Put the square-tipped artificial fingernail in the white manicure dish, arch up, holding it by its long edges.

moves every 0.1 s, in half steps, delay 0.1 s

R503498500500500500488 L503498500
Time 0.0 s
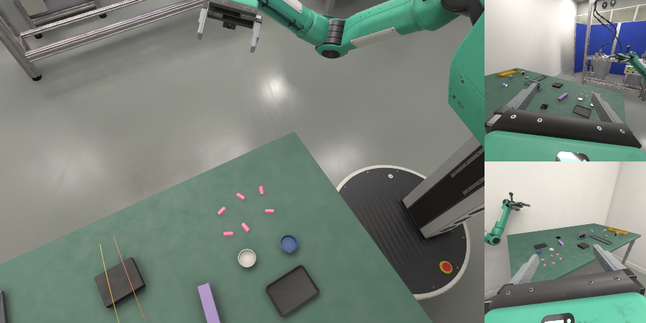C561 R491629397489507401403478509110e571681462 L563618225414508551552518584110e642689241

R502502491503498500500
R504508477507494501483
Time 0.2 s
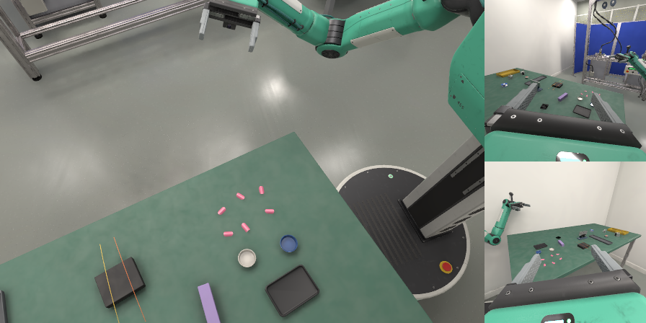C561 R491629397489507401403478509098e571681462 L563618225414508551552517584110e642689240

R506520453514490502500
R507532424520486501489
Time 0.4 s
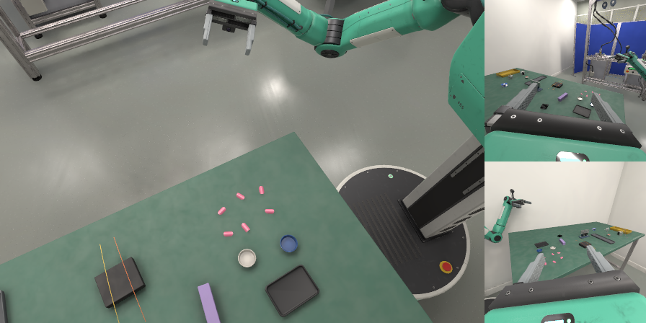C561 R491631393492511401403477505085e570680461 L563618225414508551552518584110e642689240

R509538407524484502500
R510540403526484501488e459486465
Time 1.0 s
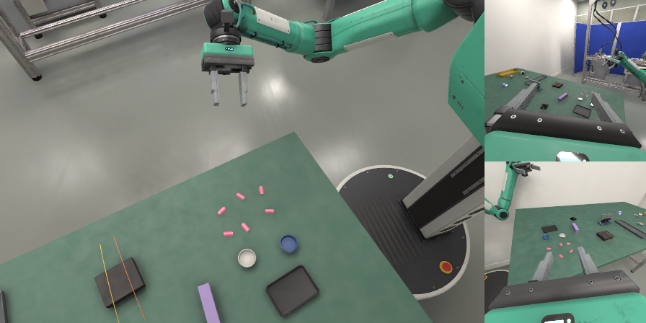C561 R494645362510537408405477481050e558676451 L563618225414508551552517584110e642689240

R512544410524482502500
R510546411524484502500e461482432
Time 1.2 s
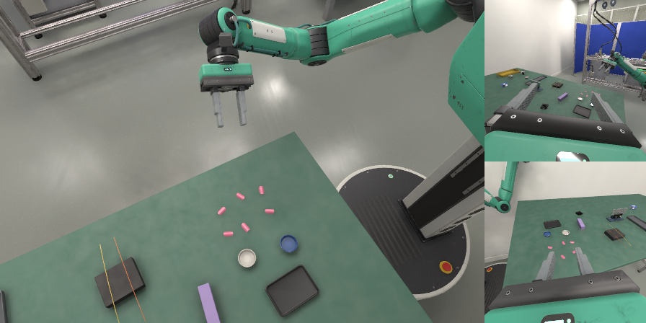C561 R495650352516545412406479473040e554674446 L563618225414508551552517584110e642689240

R511548414524484502500e466484429
R512550415524484502500
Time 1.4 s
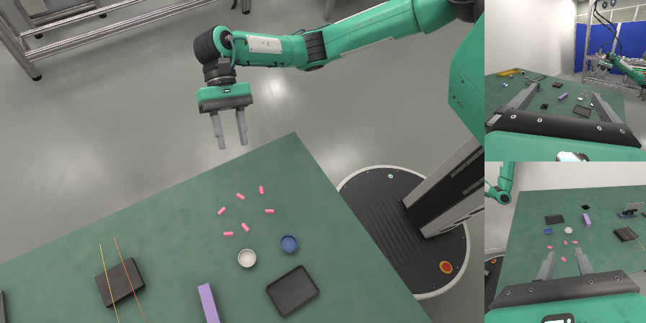C561 R496656342521553418408481464040e549672439 L563618225414508551552517584110e642689240

R512552415524484502500
R514554420524484502500
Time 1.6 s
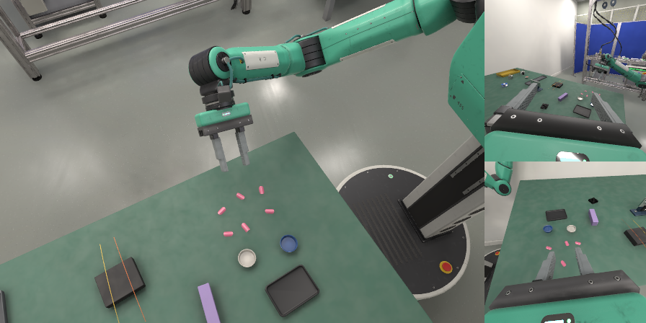C561 R497661332526561425411484457040e546670431 L563618225414508551552517584110e642689240

R514558422524484502500
R516562427524484502500
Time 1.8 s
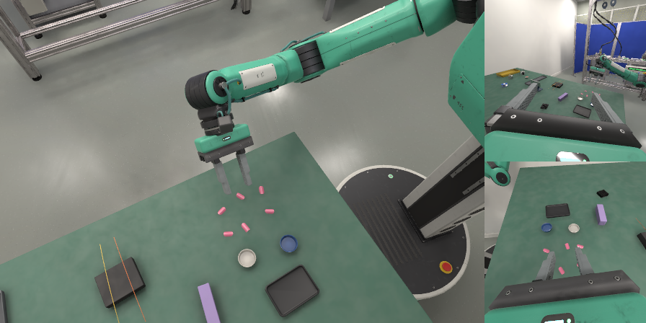C561 R498668323530568433414488450040e543667423 L563618225414508551552517584110e642689240

R517562441523484501500
R516554461523484501500e494482437
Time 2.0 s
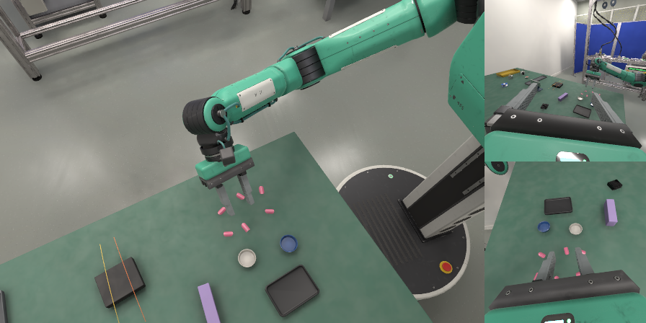C561 R500675315534574442418493443040e541665415 L563618225414508551552517584110e642689240

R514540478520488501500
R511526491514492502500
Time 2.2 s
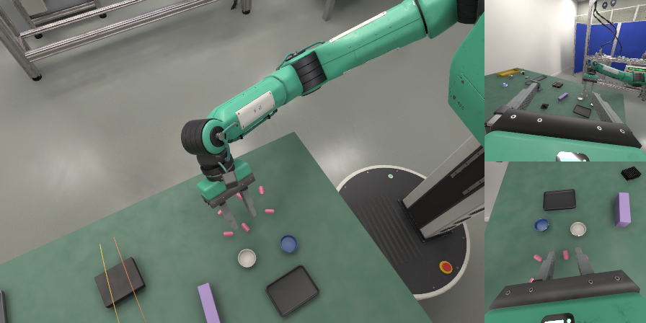C561 R502681311537579450421498438040e540663408 L563618225414508551552517584110e642688240

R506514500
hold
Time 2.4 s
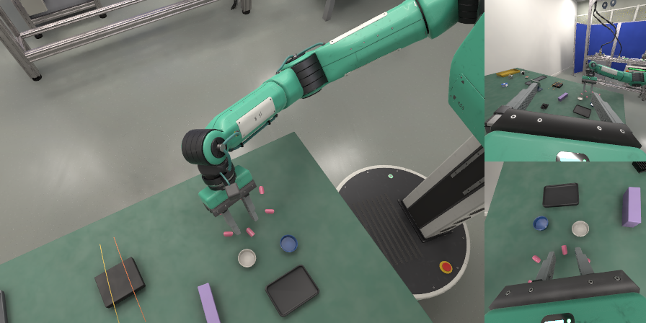C561 R503684310538581455423500436040e540662405 L563618225414508551552517584110e642688241

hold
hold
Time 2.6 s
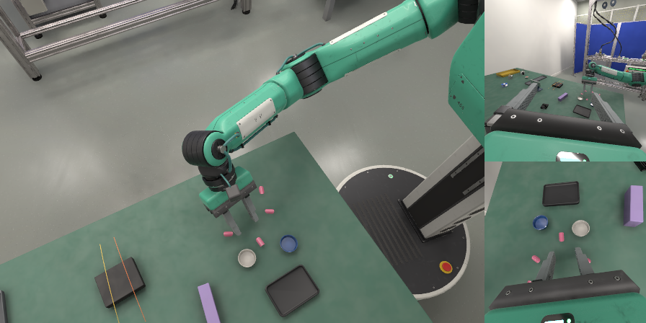C561 R503684310538581455423500436040e540662404 L563618225414508551552517584110e642688241

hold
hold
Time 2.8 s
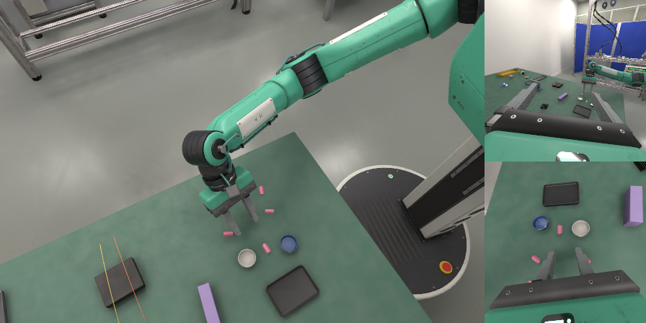C561 R503684310537581455423500436040e540662405 L563618225414508551552517584110e642688241

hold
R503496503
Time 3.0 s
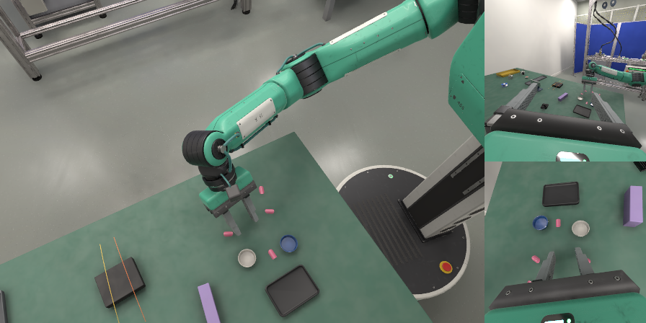C561 R503684310537581455423500436040e540662405 L563618225414508551552517584110e642688241

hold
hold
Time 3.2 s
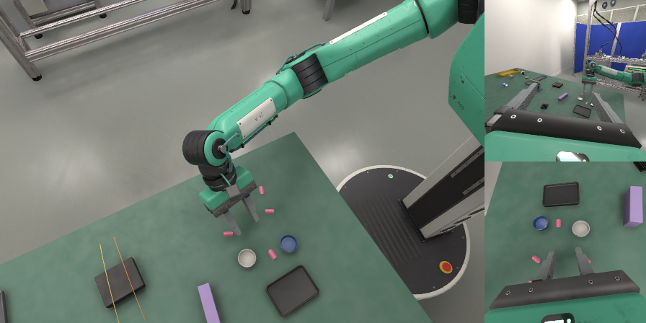C561 R503684310537581455423500436040e540662405 L563618225414508551552517584110e642688241

R503496503500500500484
R507486498500502500500
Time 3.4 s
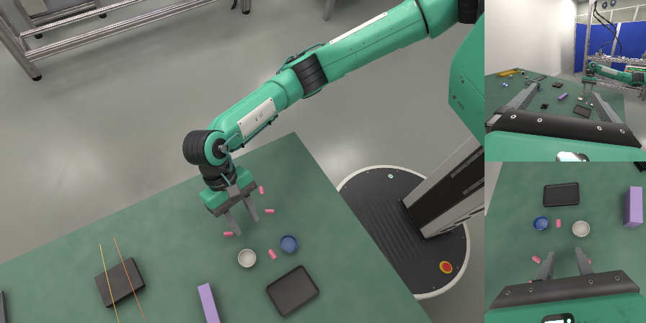C561 R503684310537581455423500436040e540662405 L563618225414508551552517584110e642688241

R516476487500504500500
R540478463500506500500
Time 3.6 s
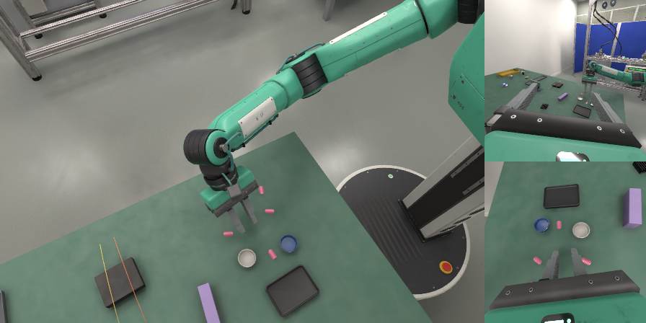C561 R504682309537581455422500437024e540662405 L563618225414508551552517584110e642688241

R561486442502510501500
R560500443502510501500
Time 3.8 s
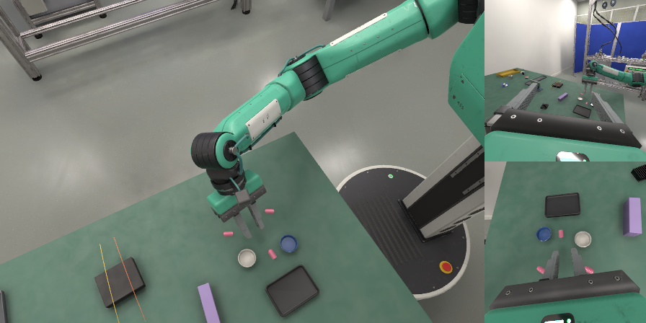C561 R509680304536581454421500439024e540662403 L563618225414508551552517584110e642688241

R547514458500510500500e520524477
R527518478498508499500
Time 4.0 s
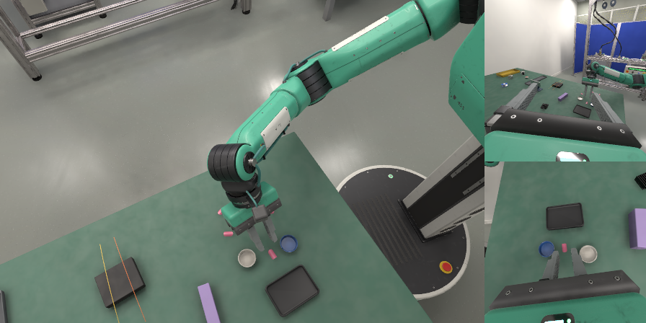C561 R515681298533582453418500442024e542664400 L563618225414508551552517584110e642688241

R512516492
R504508498499502502500
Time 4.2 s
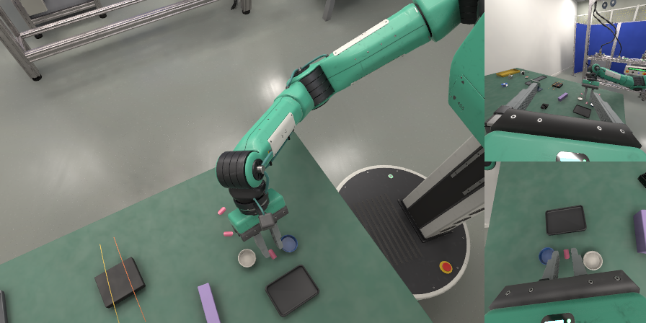C561 R517683296532581452417501445024e544667399 L563618225414508551552517584110e642689240

hold
hold
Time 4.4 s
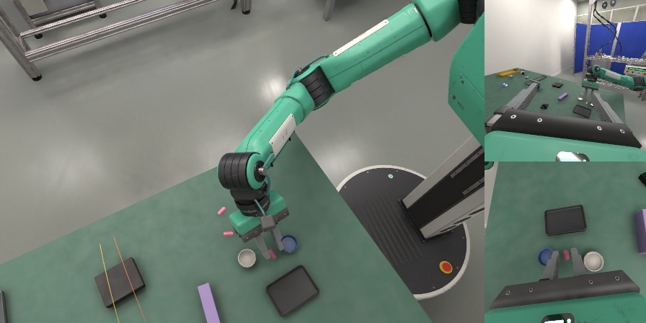C561 R518684295532582452416500445024e545667399 L563618225414508551552517584110e642689240

hold
R503500503500500500495
R503504503
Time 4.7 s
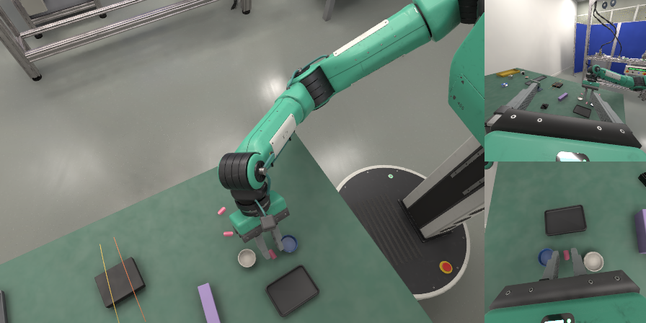C561 R518684295532582452416500445024e545667399 L563618225414508551552517584110e642689240

R502506501
R502506501
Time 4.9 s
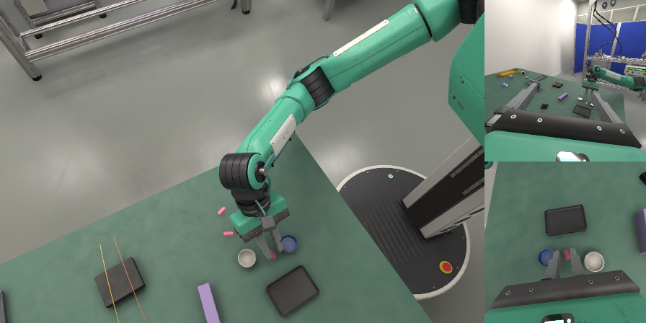C561 R518685295532582452416500445019e545668399 L563618225414508551552517584110e642689240

R502506501498500499500
R502508501
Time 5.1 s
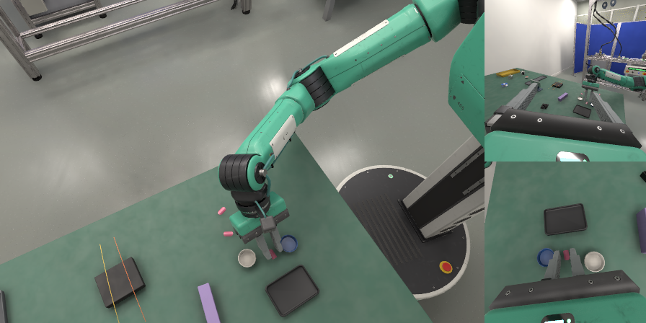C561 R518686295532582452416500445019e545668399 L563618225414508551552517584110e642689240

R500506503
R502506504
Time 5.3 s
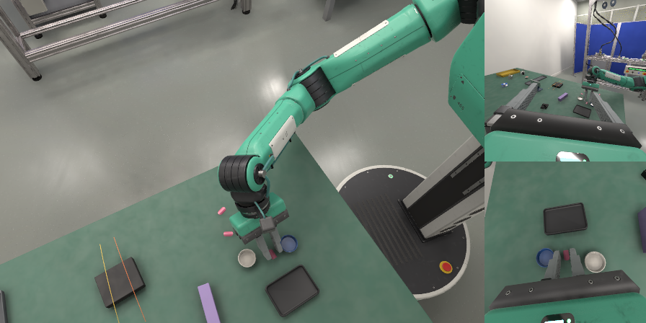C561 R518687295532581451416500445019e545668399 L563618225414508551552517584110e642689240

R502506504
R502504501
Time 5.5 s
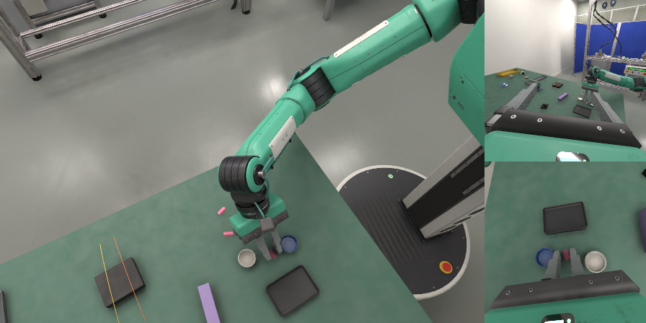C561 R518688295532581451416500445019e545669399 L563618225414508551552517584110e642689240

R502502501
R502502501
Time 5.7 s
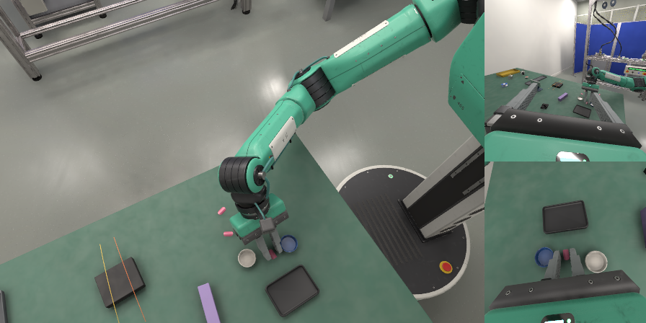C561 R518688295532581451416500445019e546669399 L563618225414508551552517584110e642689240

R500502503
R500498503
hold
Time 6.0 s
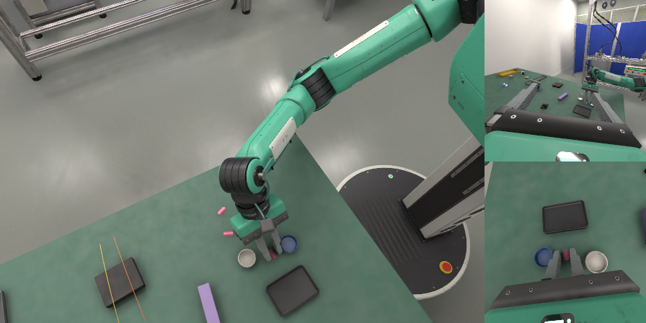C561 R518689295532581451416500445019e546669399 L563618225414508551552517584110e642689240

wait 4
R503500503
R503502503
hold
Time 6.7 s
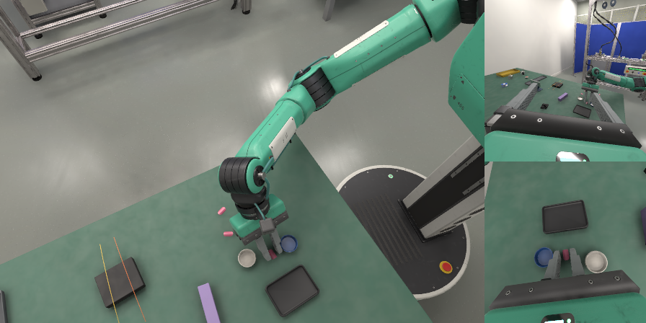C561 R518689295532581451416500445020e546669400 L563618225414508551552517584110e642689240

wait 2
R502502501499500502497
hold
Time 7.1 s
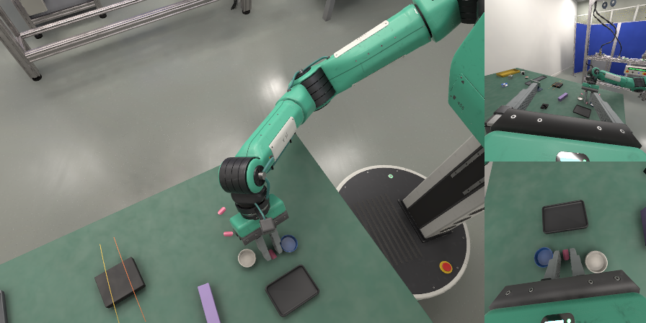C561 R518689295532581451416500445019e546669400 L563618225414508551552517584110e642689240

R500502503500500500497
hold
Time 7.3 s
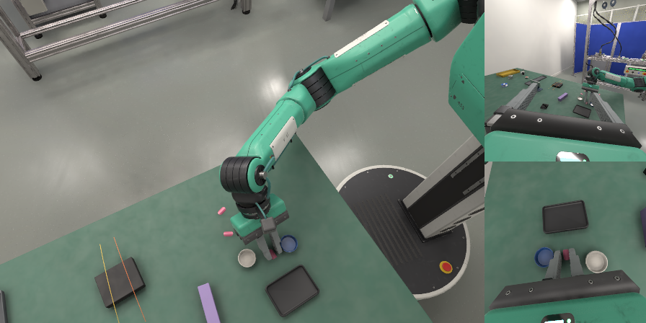C561 R518689295532581451416499445015e546669400 L563618225414508551552517584110e642689240

R499502502500500500497
hold
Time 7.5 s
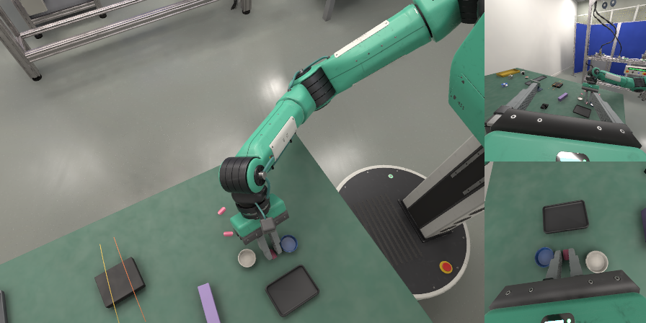C561 R518689295532581451416500445012e546669400 L563618225414508551552517584110e642689240

R500502500500500503497
hold
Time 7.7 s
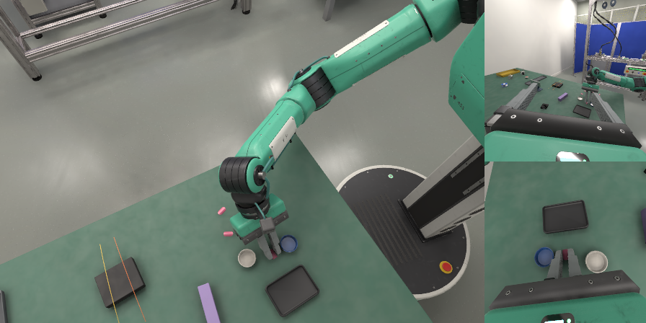C561 R518689295532581451416500445011e546669400 L563618225414508551552517584110e642689240

R502502501500500500500
hold
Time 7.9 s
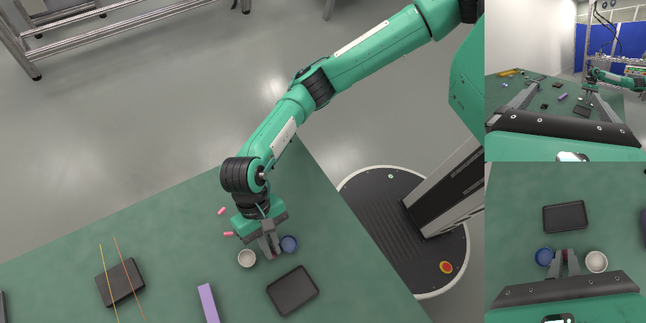C561 R518689295532581451416499445011e546669400 L563618225414508551552517584110e642689240

hold
R502490501
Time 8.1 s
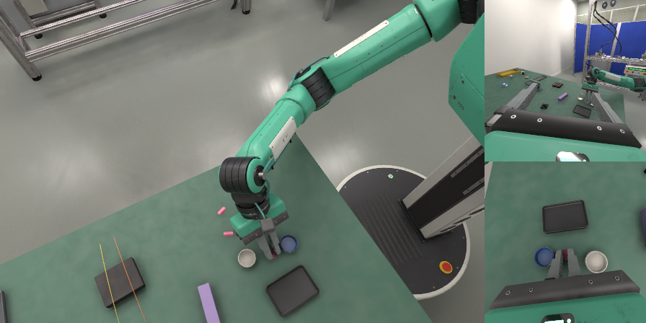C561 R518689295532581451416500445011e546669400 L563618225414508551552517584110e642689240

R497478500
R479460497499500502496
